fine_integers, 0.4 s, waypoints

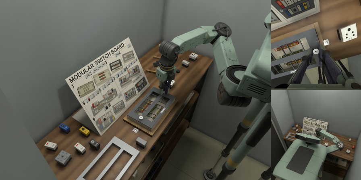R 532 48 865, 0 0 -100, -32 -95 0, 17. Base. Camera 235 741 1566, 41 -60 -69, -82 -57 1
53239,4780,86546,30970,-5144,-43,1697,0,0,0

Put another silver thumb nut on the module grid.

53222,4798,86542,29978,-9331,-43,0,-2,-3,1
